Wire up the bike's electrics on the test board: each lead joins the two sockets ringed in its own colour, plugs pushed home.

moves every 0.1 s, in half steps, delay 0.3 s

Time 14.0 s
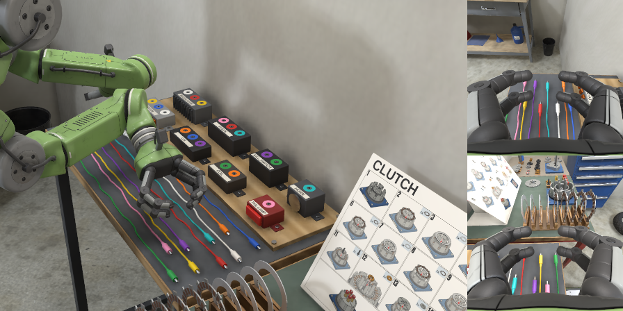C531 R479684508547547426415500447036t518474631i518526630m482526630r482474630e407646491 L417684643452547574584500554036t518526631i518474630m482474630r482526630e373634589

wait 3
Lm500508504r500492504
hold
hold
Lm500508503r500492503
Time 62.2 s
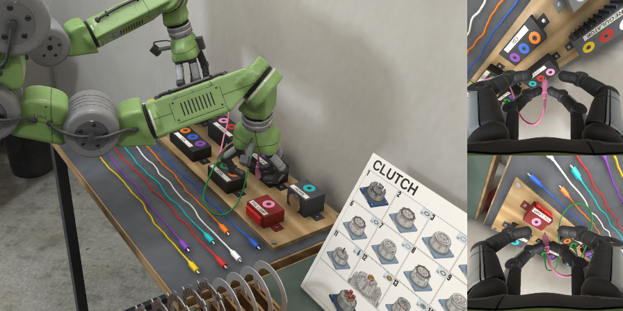C531 R517687544502595531405493529036t518474631i518526630m482513646r482492643e441639509 L482683639529596499514497599036t518526631i518474630m482489644r482511643e396638605

R496540502 L499544502
R497526501501500498500 L497530501
R497514501 L497516501501500498500
L496506500
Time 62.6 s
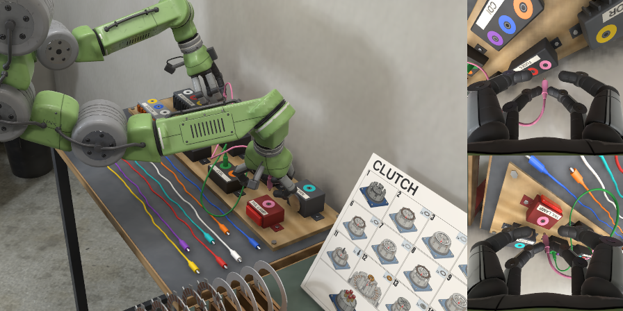C531 R522697546504591542407487535036t518474631i518526630m482513646r482492643e443643508 L491693641540592496507502600036t518526631i518474630m482489644r482511643e398642607

hold
L497498501501500498500
hold
hold
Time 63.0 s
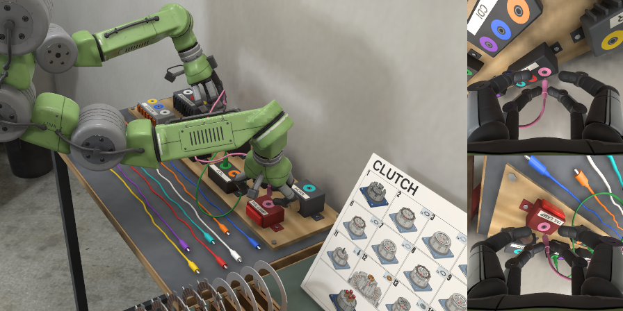C531 R522701547504590543407488535036t518474631i518526630m482513646r482492643e443645508 L491697642540591496507501600036t518526631i518474630m482489644r482511643e398643607

hold
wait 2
R496496500
hold
R497498501
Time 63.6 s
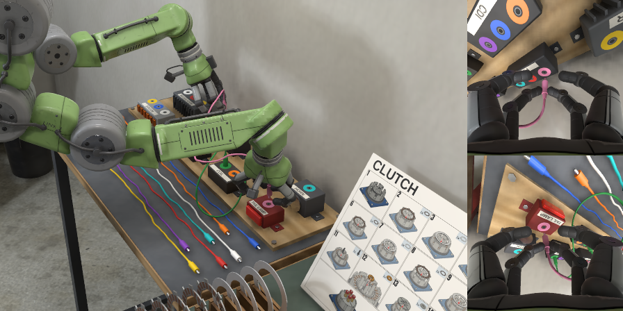C531 R522701547504590543407488535036t518474631i518526630m482513646r482492643e443645508 L491697642541591496507501600036t518526631i518474630m482489644r482511643e397644607

hold
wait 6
R498506499 L497504498499500502500
R498512499499500502500 L498508496498500503500
R498514499 L499510497498500503500
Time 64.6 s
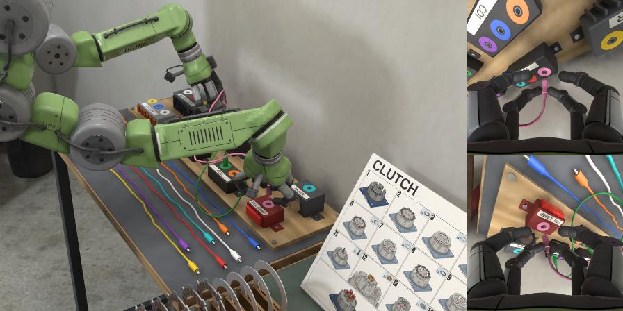C531 R522700547504590543407488535036t518474631i518526630m482513646r482492643e442645508 L491697642541591496507501600036t518526631i518474630m482489644r482511643e397644607

R500512500 L498512499
R498510499 L497510501
R497508501 L497508501
R497506501 L497508501
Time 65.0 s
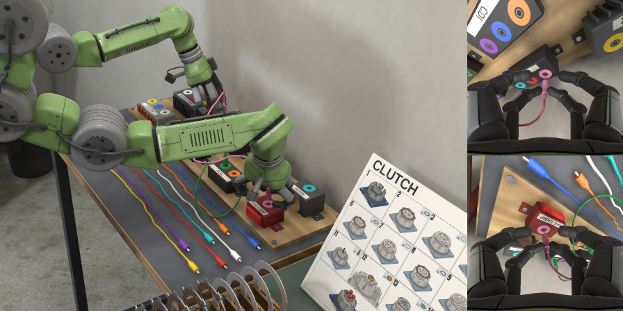C531 R521703547503591542407487535036t518474631i518526630m482513646r482492643e443645508 L491699641539592495507502600036t518526631i518474630m482489644r482511643e398643607

R497506501 L498508499
R498508499 L498508499
R498510499 L498508499
hold
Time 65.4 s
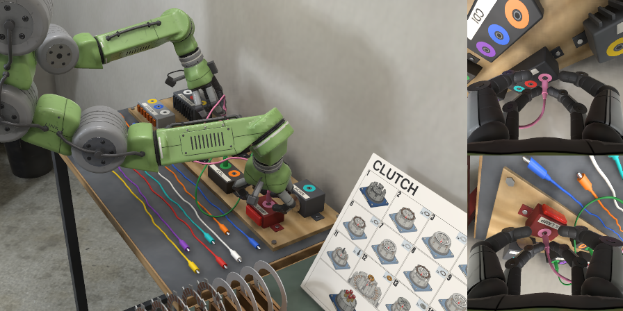C531 R522705547503591542407487535036t518474631i518526630m482514646r482492643e443646509 L491701641539592495507502600036t518526631i518474630m482489644r482511643e398644607

hold
L497506498
hold
hold
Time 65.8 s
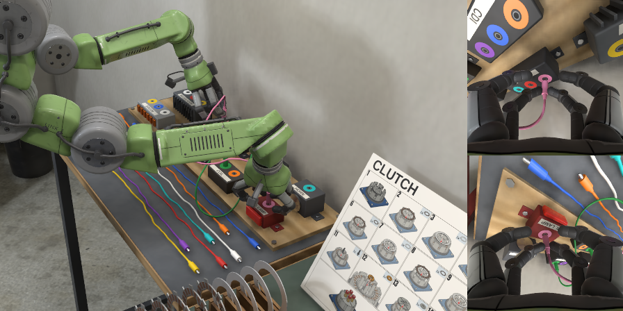C531 R522706546504590543407488534036t518474631i518526630m482514645r482493642e443646508 L491702641540592495507502600036t518526631i518474630m482489643r482511643e398644607

hold
R496508500 L496508500
R496512500 L496512500
R496514500 L497514498
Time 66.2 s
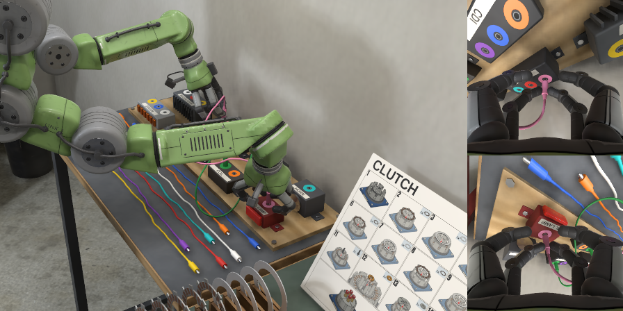C531 R522706547504590543407488534036t518474631i518526630m482514645r482493642e443647508 L491702641540592495507502600036t518526631i518474630m482489643r482511643e398644607

R496514500 L497514498
hold
hold
hold
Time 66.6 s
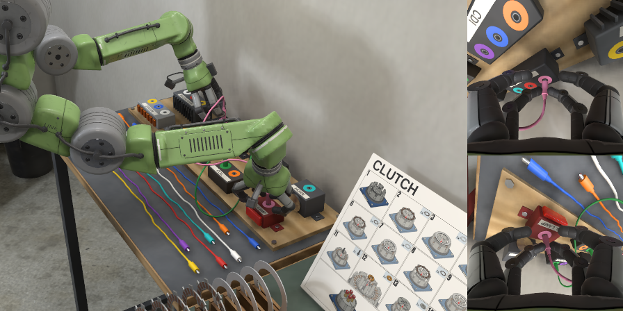C531 R521706547504590543407488535036t518474631i518526630m482515645r482493642e443647508 L491702641540592495507502600036t518526631i518474630m482489643r482511643e398644607

Rm500508500r500488502
Rm500510499r500489501
Rm500510499
Rm500505501r500487502
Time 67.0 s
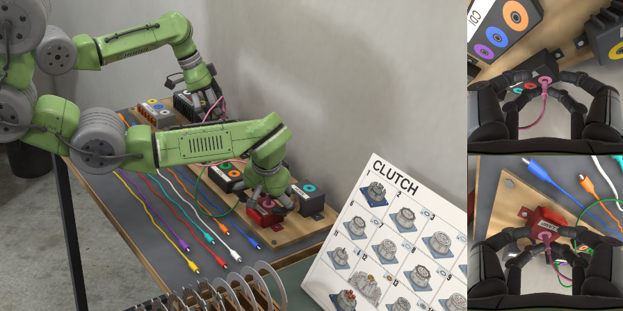C531 R521706547504590543407488534036t518474631i518526630m482515645r482494641e443647508 L491702641540591495507502600036t518526631i518474630m482489643r482511642e398645607

Rm500499502r500493503
R497498501m500496502r500497503
Rr500502502
hold
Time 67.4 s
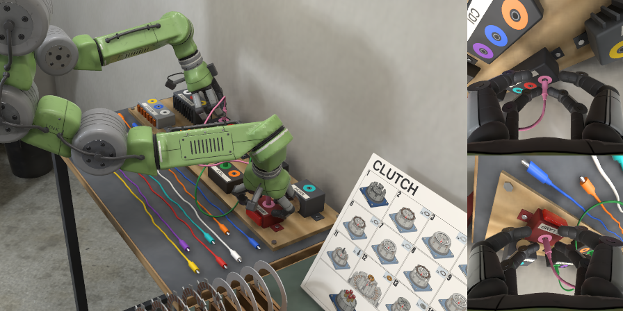C531 R521708546503590542407487535036t518474631i518526630m482524645r482480643e443647508 L491703641540591495507502600036t518526631i518474630m482489643r482511642e398645607

Rr500502501
Rm500499500
hold
hold
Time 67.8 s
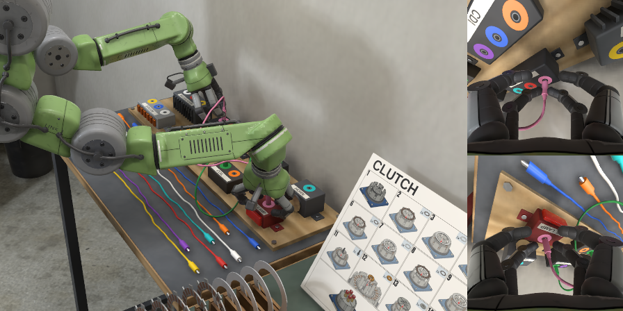C531 R521708546503591542407487535036t518474631i518526630m482520647r482480646e443647509 L491703641540591495507502600036t518526631i518474630m482489643r482511642e398645607

Lm500494500r500506499
Lm500491499r500508498
Lm500492498r500508498
L500500500m500493500r500509500
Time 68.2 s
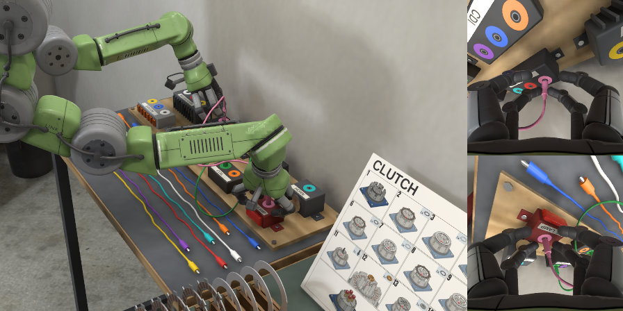C531 R521708546503591542407487535036t518474631i518526630m482520646r482480647e443647509 L491703641540591495507502600036t518526631i518474630m482489643r482511642e398645607

Lm500499503r500502504
Lm500504503r500496503
Lm500505502r500493502
Lm500503502r500496503
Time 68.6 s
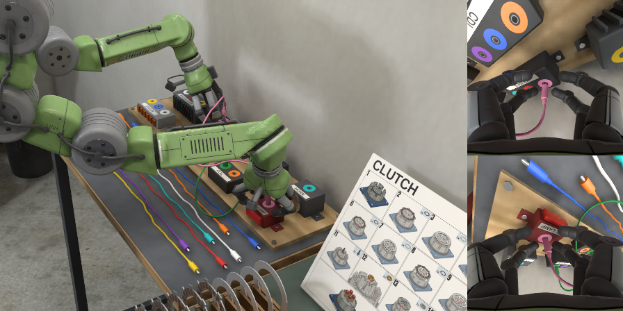C531 R521708547503591542407487535036t518474631i518526630m482520646r482480647e443647508 L491704641539592495507502600036t518526631i518474630m482480642r482520641e398645607

hold
Lm500500502
hold
hold
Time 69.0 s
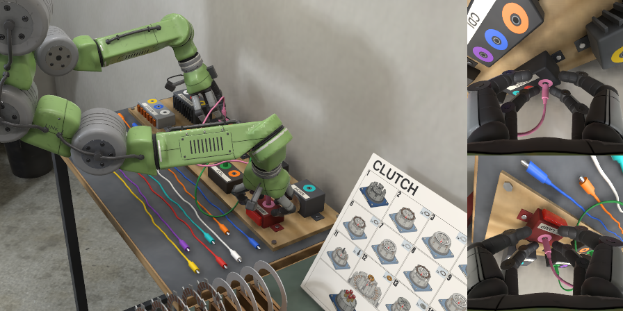C531 R521708547503591542407487535036t518474631i518526630m482520646r482480647e443647508 L490704641539592495507502600036t518526631i518474630m482484645r482516645e398645607

R497490501497500493500 L497488501
R495480504494500487500 L497476501501502498500
R492474505494500484500 L497472501502502497500
R491476504495500485500 L497476501502500497500
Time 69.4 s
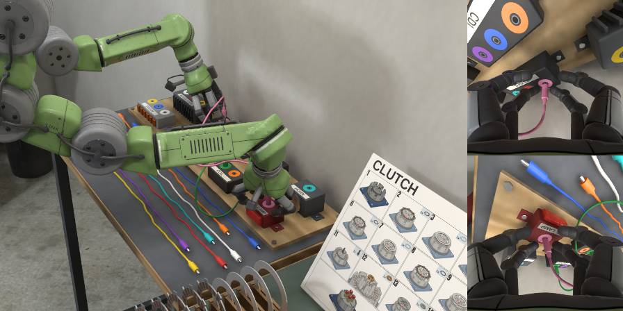C531 R521708547504591542407488535036t518474631i518526630m482520646r482480647e443647508 L491704641539592495507502600036t518526631i518474630m482484647r482516647e398645607

R496484502496500491500 L498484499
hold
hold
hold
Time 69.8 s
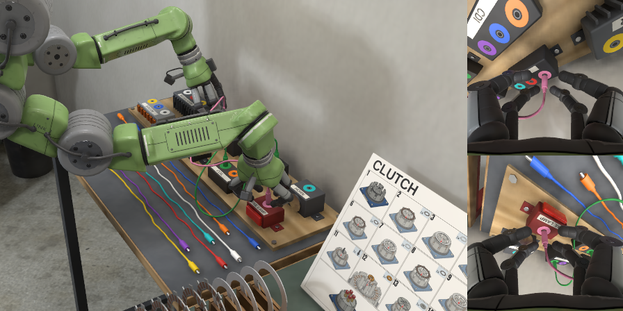C531 R521703547514591538406500535036t518474631i518526630m482520646r482480647e436648508 L490699641541591496508500600036t518526631i518474630m482484647r482516647e397644607

Lm500510499r500490499
Lm500518493r500482493
Lm500517492r500483492
Lm500514492r500485492
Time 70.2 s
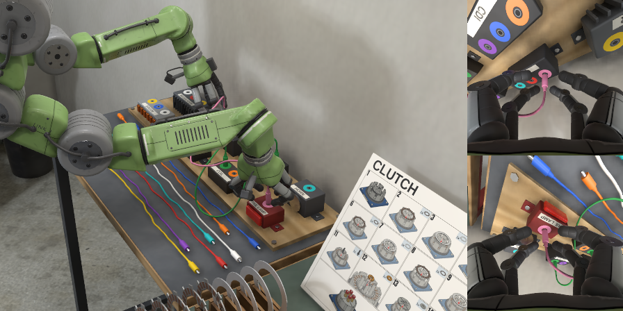C531 R521703547514592538406500535036t518474631i518526630m482520646r482480647e436648509 L491699641541591496508501600036t518526631i518474630m482484647r482516647e397644607

Lm500517491r500483491
Lm500517491r500483491
hold
hold
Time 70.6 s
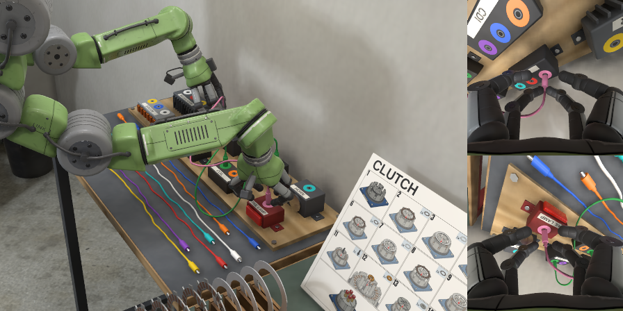C531 R521703547514592538406500535036t518474631i518526630m482520646r482480647e436648508 L491699641540591496508501600036t518526631i518474630m482491645r482509645e397644607

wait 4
L497496501
hold
hold
hold
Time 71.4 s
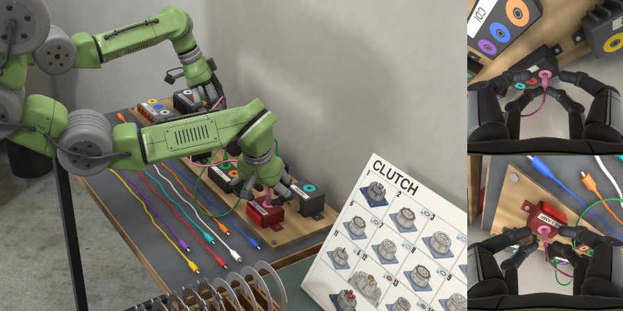C531 R521703547514592538406500535036t518474631i518526630m482520646r482480647e436648508 L491699641540591496508501600036t518526631i518474630m482491645r482509644e397644607

Rm500484495r500515496
Rm500483494r500517494
Rm500484494r500517494
Rm500485494r500515494
Rm500484493r500517492
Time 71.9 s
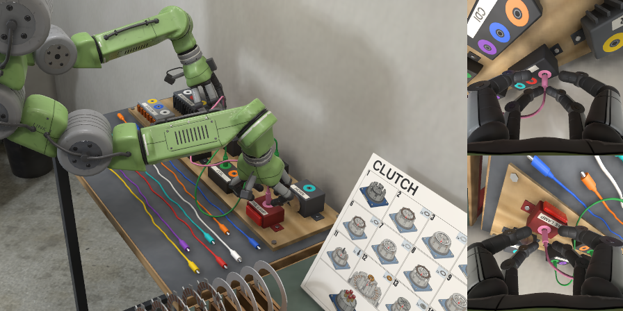C531 R521703547514592538406500535036t518474631i518526630m482517646r482483646e436648508 L491699641540591496508501600036t518526631i518474630m482491645r482509644e397644607

hold
hold
hold
hold
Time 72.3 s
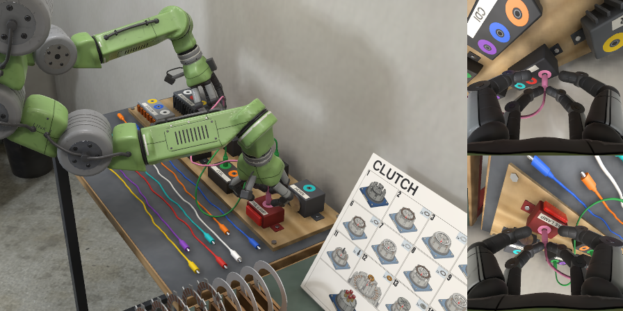C531 R521703547514592538406500535036t518474631i518526630m482508644r482491644e436648508 L491699641540591496508501600036t518526631i518474630m482491645r482509644e397644607

R498506499 L498504499
R499514497 L497514498
R498520496 L495518497
R495524497 L495522497
R496528500 L497528498
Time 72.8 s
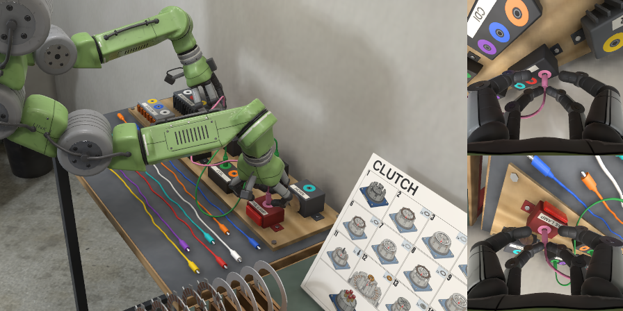C531 R521703547514591538406500535036t518474631i518526630m482508643r482491644e436648508 L491699642541591496508500600036t518526631i518474630m482491644r482508644e397644607

R497526501499500502500 L497532498
R496530500 L494534498
R494534498 L495532497
R493534500
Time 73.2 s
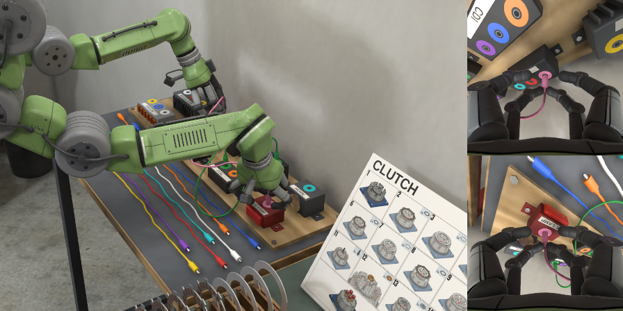C531 R521705547515591539406501535036t518474631i518526630m482508643r482491643e436649508 L491700641543590497508500600036t518526631i518474630m482491644r482508644e397645607

L495532497
hold
hold
L499530497
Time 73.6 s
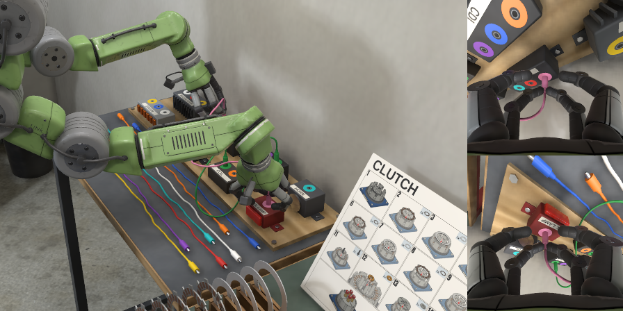C531 R521705547517590540406502535036t518474631i518526630m482508643r482491643e436649508 L491701641544590497508500600036t518526631i518474630m482491643r482509643e397645607

L502530497
L505532496
L507534497
L508534498
R496532500 L509536496
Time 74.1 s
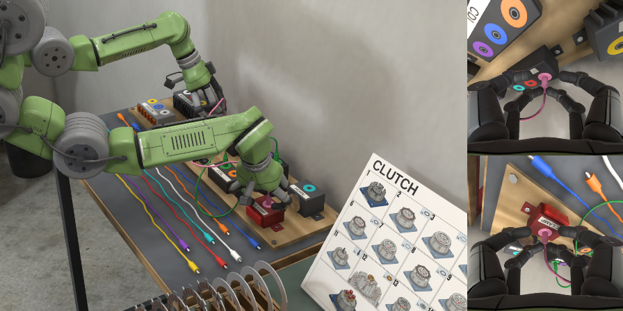C531 R521705547517590540406502535036t518474631i518526630m482508642r482491643e436649508 L491701641543590497508500600036t518526631i518474630m482491643r482508643e397645607

L505536496
hold
hold
R496524500 L501526498
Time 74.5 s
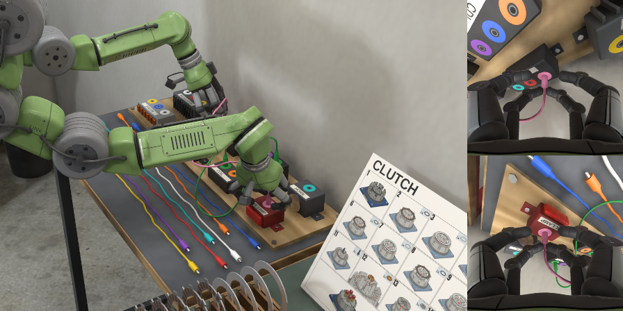C531 R521705547517590540406502535036t518474631i518526630m482508642r482490643e436649508 L492701641544590497508500600036t518526631i518474630m482491643r482508642e398645607

R498516499 L499516497
R498508499 L498506499500500507500
R498502499 L498500499
R498502499 L498500499
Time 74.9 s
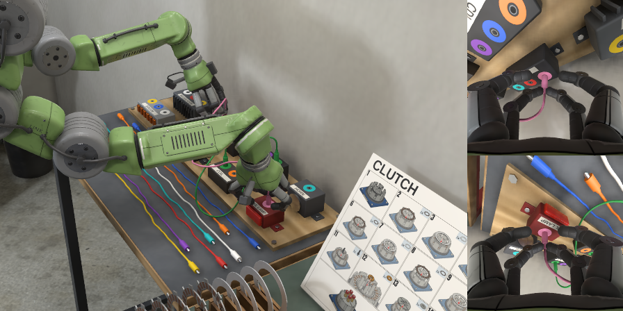C531 R521705547516590540406501535036t518474631i518526630m482508643r482491643e436649508 L492701641543590497508500600036t518526631i518474630m482491643r482508643e398645607

hold
hold
Lm500491499r500509499
Lm500492498r500508498
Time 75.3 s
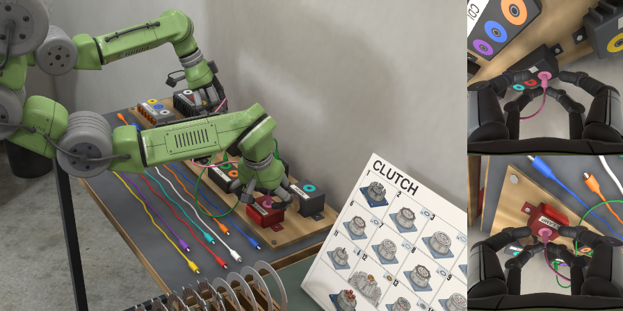C531 R521705547515591538406500535036t518474631i518526630m482509643r482491643e436649508 L492701641541591497508500600036t518526631i518474630m482491644r482508643e398645607

Lm500492498r500508498
Lm500491501r500508501
Lm500497503r500503503
Lm500501503r500499503
Lm500504503r500497503
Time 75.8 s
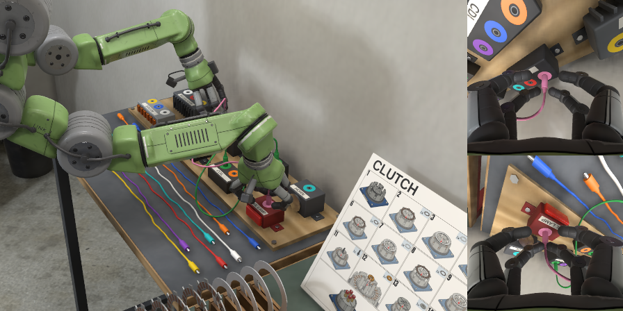C531 R521705547515591538406500535036t518474631i518526630m482508643r482491643e436649508 L492701641541591497508500600036t518526631i518474630m482485642r482515642e398644607

Lm500503502r500498502
hold
Lr500500501
hold
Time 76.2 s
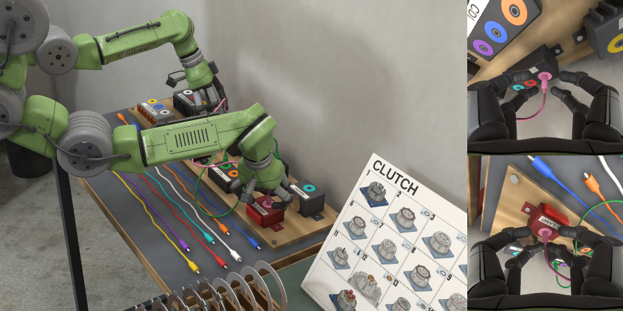C531 R521705547515591538406500535036t518474631i518526630m482508643r482491643e436649508 L492701641541591497508500600036t518526631i518474630m482482645r482517645e398644607

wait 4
L500502500
hold
hold
hold
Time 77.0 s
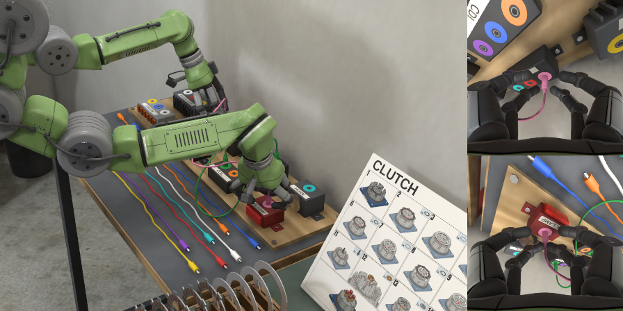C531 R521705547515591538406500535036t518474631i518526630m482508643r482491643e436649508 L492701641541591497508500600036t518526631i518474630m482484646r482516647e398644607

Rm500509499r500491499
Rm500508498r500492498
Rm500508498r500492498
Rm500508501r500492501
Rm500503503r500497503
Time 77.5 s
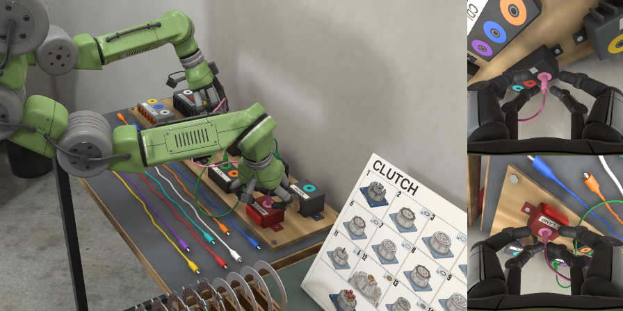C531 R521705547515591538406500535036t518474631i518526630m482509643r482491643e436649508 L492701641541591497508500600036t518526631i518474630m482484646r482516647e398644607

Rm500499503r500501503 L497498498
Rm500497503r500503503
Rm500498502
Rm500499502r500501502
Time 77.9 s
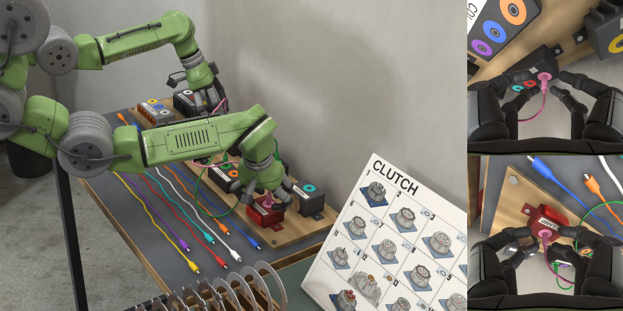C531 R521705547514591538406500535036t518474631i518526630m482519643r482481643e436649508 L492701641541591497508500600036t518526631i518474630m482484646r482516647e398644607

hold
hold
hold
R497486498 L496486500
R493472496 L492472497
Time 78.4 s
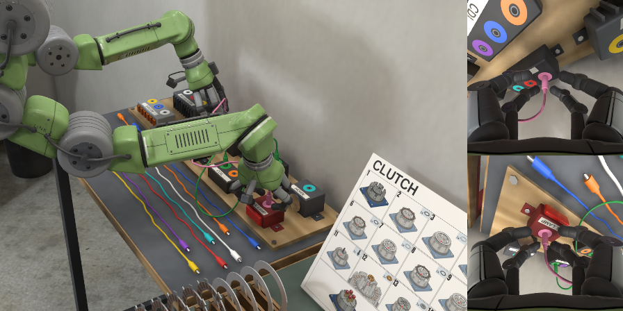C531 R521705547514591538406500535036t518474631i518526630m482516647r482483647e436649508 L492701641541591497508500600036t518526631i518474630m482484646r482516647e398644607

R487454494498500499500 L487454494502502501500
R484442492496498500500 L481440493502504504500
R481438488487494499500 L474434493506508513500
R479442484475488498500 L462442493513512525500
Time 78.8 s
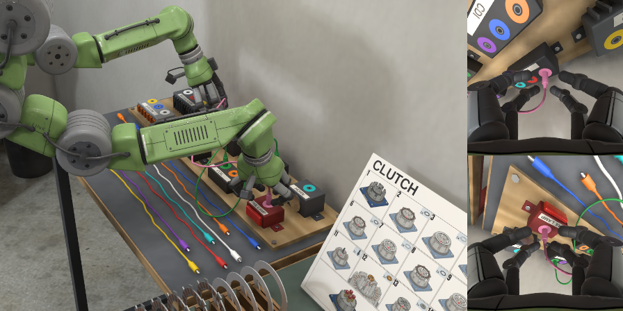C531 R520701547514591538406500535036t518474631i518526630m482516647r482484647e436648508 L491697641540591497508500600036t518526631i518474630m482484646r482516647e398644606

R477452483463482498500 L448456496519518533500
R475464479457478497500 L436470497525522539500
R469476473453478496500 L418484498525524542500
R467488467450478497500 L404494498526524545500
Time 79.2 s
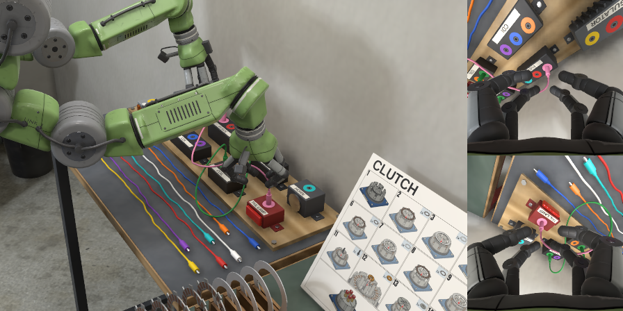C531 R516689543514596526404506529036t518474631i518526630m482516647r482484647e434644509 L484684640529596501516494599036t518526631i518474630m482484646r482516647e398639605

R461504461450476497500 L396502496526524545500
R456516458451476495500 L393506496526524545500
R451526455451478495500 L391510497526524545500
R449532453451478495500 L390514494526524545500
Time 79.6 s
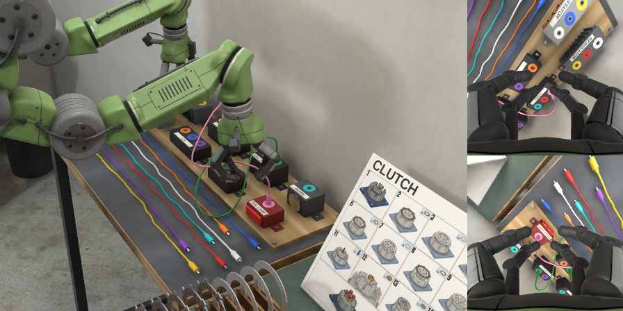C531 R510685536516599493402516508036t518474631i518526630m482516647r482484647e432641511 L465682640500598518536483592036t518526631i518474630m482484646r482516647e396636601

R448536455453478496500 L390524494526524545500
R443538455453478496500 L388538493528524546500
R442540454451478495500 L385554491526522545500
R445542453451478495500 L383566490527522543500
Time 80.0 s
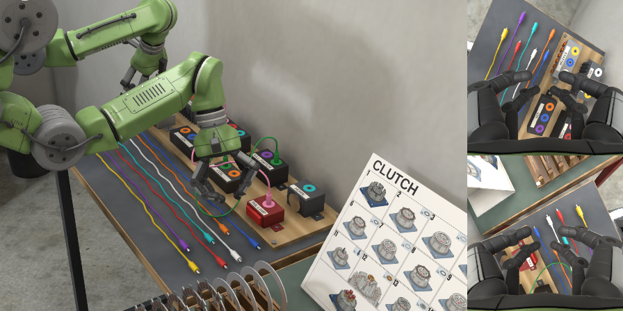C531 R500690525524589462403519484036t518474631i518526630m482516647r482484647e422646509 L441684639475589538557482580036t518526631i518474630m482484646r482516647e385639595

R449544458453478496500 L392570491525522542500
R456546465457480497500 L408568492523520538500
R470548476462482497500 L438564494518516531500
R484548488469484497500 L465560495514512523500
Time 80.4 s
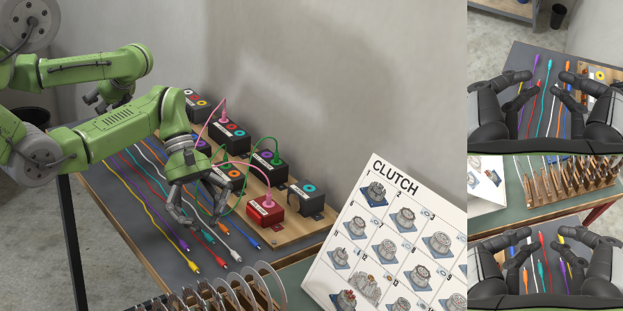C531 R488699515535570437408512462036t518474631i518526630m482516647r482484647e412650501 L416695638458568560575489565036t518526631i518474630m482484646r482516647e369646589

R492540497478490498500 L486546496509508515500
R497528501487494499500 L497528498504506509500
R499512502 L501512498
L498504499500500500500
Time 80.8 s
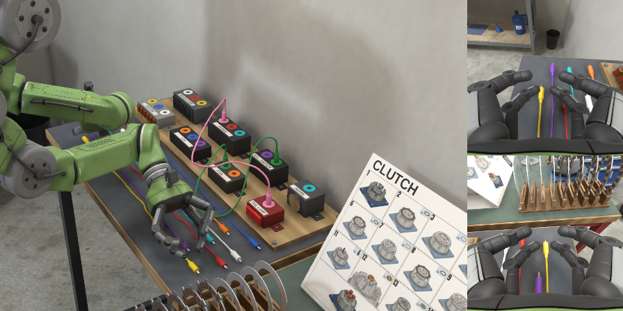C531 R483709510546550427415502448036t518474631i518526630m482516647r482484647e410654497 L404709637453549573584498555036t518526631i518474630m482484646r482516647e361652588

R498500499
hold
hold
hold
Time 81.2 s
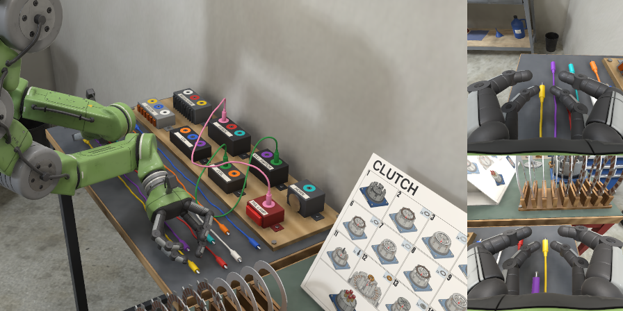C531 R483711510548547425416501446036t518474631i518526630m482516647r482484647e411655498 L404711637453547575585500553036t518526631i518474630m482484646r482516647e362653588

hold
hold
hold
hold
R498510503499500502500 L498508492502498501500
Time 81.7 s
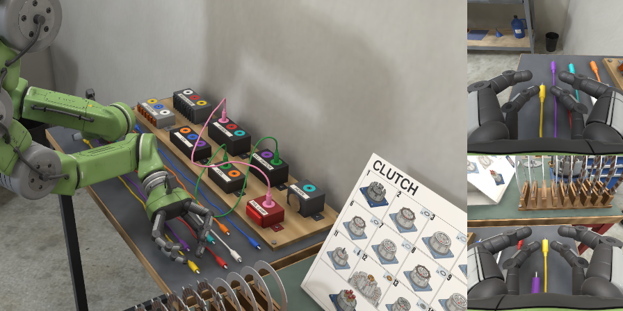C531 R483711510548547426416501447036t518474631i518526630m482516647r482484647e411655498 L404711637453547575585500553036t518526631i518474630m482484646r482516647e362653588

R497518505497502501500 L498518485502496501500
R495516504 L499518487502496501500
R493510500497504498500 L495510492503496502500
R484506495495506497500 L486506489505494503500
R480502490493508496500 L481502485507492504500
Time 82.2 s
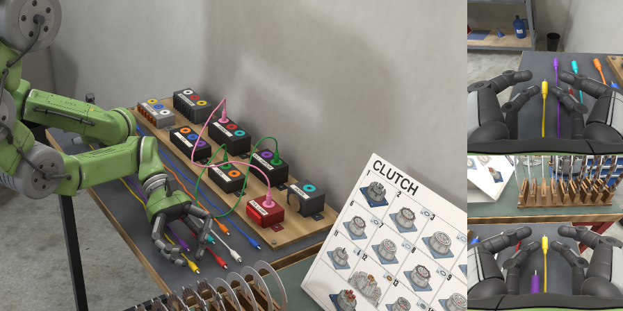C531 R483714511547546424415500447036t518474631i518526630m482516647r482484647e412656499 L404713635451546574584500555036t518526631i518474630m482484646r482516647e364654588

R488504490495506497500 L487504494505494503500
R500506493497504498500 L494508506503496502500
R505508496 L498508506
R504506500500502500500 L502506504500498500500
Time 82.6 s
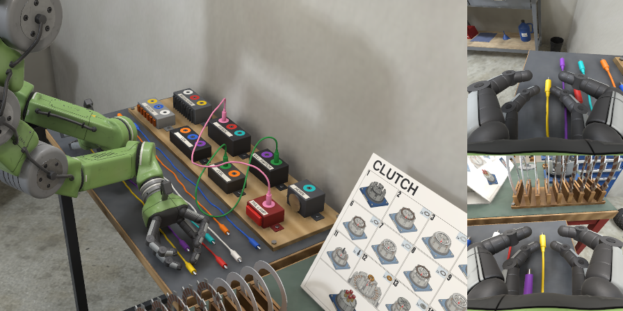C531 R480715509544542421413500451036t518474631i518526630m482516647r482483647e413656501 L401715633447542574581500559036t518526631i518474630m482484646r482516647e366654588

hold
R500502500
Rr500499500
Rr500498500 Lm500500501r500501501
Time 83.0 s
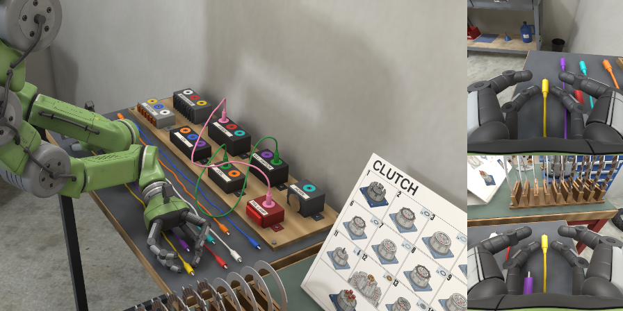C531 R481716509543541419412500453036t518474631i518526630m482517647r482484647e414657502 L401716634445540573580500560036t518526631i518474630m482483646r482516646e368654588

Rm500499499r500497500 Lr500502501
hold
Rm500498499r500497501
Lm500505500r500497500
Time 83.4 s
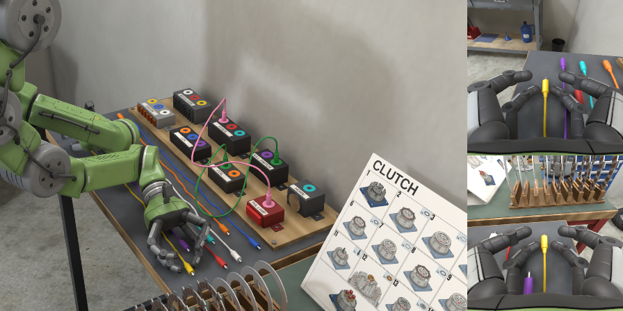C531 R481716509543541419412500453036t518474631i518526630m482517647r482484646e414657502 L401716634445541573580500560036t518526631i518474630m482484647r482516647e368654588

Lm500518492r500482492
Rm500500501r500500501
Rm500501501
Rr500500502 Lm500513494r500487494
